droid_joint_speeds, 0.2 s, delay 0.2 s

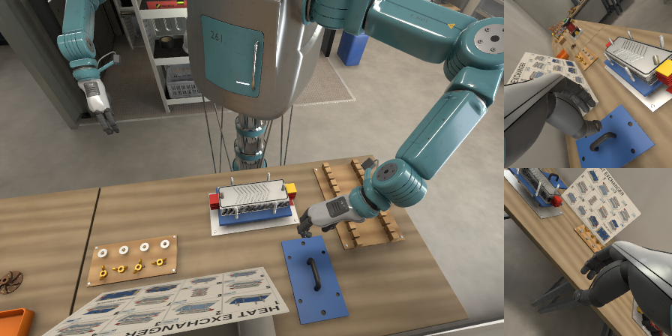R joints 51 72 -70 117 75 -42 -8, 397 -259 179, 0 0 -100, 64 77 0, 32, tips 15 23 125, 24 70 126, 6 70 125. L joints 94 84 -122 98 124 -34 -63, 384 413 158, 0 0 -100, -63 77 0, 27, tips 15 -26 124, 24 -68 126, 7 -68 125. Torso joints 459. Base. Camera 696 407 733, -54 -30 -79, -51 86 2

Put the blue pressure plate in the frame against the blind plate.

[0.00, 0.00, 0.00, 0.00, 0.00, 0.00, 0.00, 0.67, 0.000, 0.000, 0.000, 0.000, 0.000, 0.000, 0.000, 0.000, 0.000, -0.63, -0.45, 0.30, -0.83, 0.73, -0.10, -0.76, 0.72, 0.000, 0.000, 0.000, 0.000, 0.000, 0.000, 0.000, 0.000, 0.000, 0.000, 0.000, 0.000, 0.00]
